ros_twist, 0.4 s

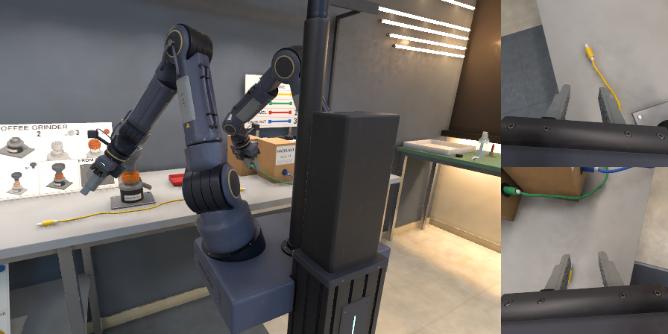R 438 -110 998, 22 -50 -84, -94 -34 -4, 40. L 396 474 998, 14 62 -77, 93 -36 -12, 41. Base. Camera -521 407 1293, 85 -45 -26, -46 -89 3

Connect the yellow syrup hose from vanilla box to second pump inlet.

right_twist: {linear: {x: 0.059, y: 0.068, z: -0.066}, angular: {x: -0.07, y: 0.05, z: -0.42}}
right_gripper: {position: 0.041}
left_twist: {linear: {x: 0.065, y: 0.171, z: -0.068}, angular: {x: -0.13, y: -0.14, z: 0.43}}
left_gripper: {position: 0.041}
cmd_vel: {linear: {x: 0.000, y: 0.000}, angular: {z: 0.000}}
